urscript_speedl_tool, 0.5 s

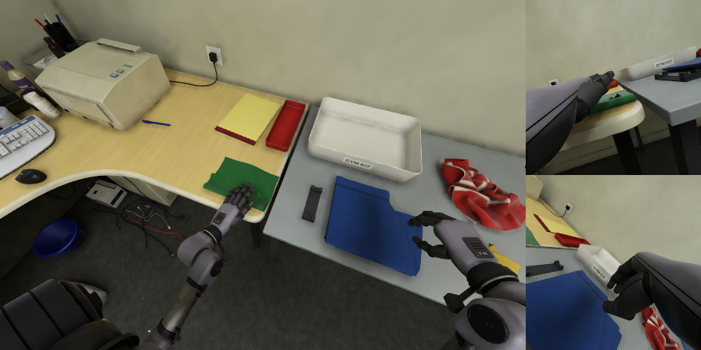R 384 489 133, -1 92 40, -1 -40 92, 22, tips 15 28 124, 22 66 126, 5 65 125, -12 66 121, -32 66 110. L -56 685 252, 54 76 36, -23 55 -80, 29, tips 55 -104 74, 30 -143 97, 5 -153 102, -20 -144 98, -44 -122 85. Base. Camera 676, 0 85 52, 100 0 0

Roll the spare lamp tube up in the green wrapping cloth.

speedl(in_tool([0.000, 0.000, 0.000, 0.00, 0.00, 0.00]), a=5) # right
rq_move(195) # right
set_thumb([0.000, 0.000, 0.000]) # right
set_index([0.000, 0.000, 0.000]) # right
set_middle([0.000, 0.000, 0.000]) # right
set_ring([0.000, 0.000, 0.000]) # right
set_little([0.000, 0.000, 0.000]) # right
speedl(in_tool([-0.009, 0.012, 0.026, 0.00, 0.00, -0.01]), a=5) # left
rq_move(178) # left
set_thumb([0.000, 0.000, 0.000]) # left
set_index([0.000, 0.000, 0.000]) # left
set_middle([0.000, 0.000, 0.000]) # left
set_ring([0.000, 0.000, 0.000]) # left
set_little([0.000, 0.000, 0.000]) # left
set_base([0.000, 0.000, 0.000])
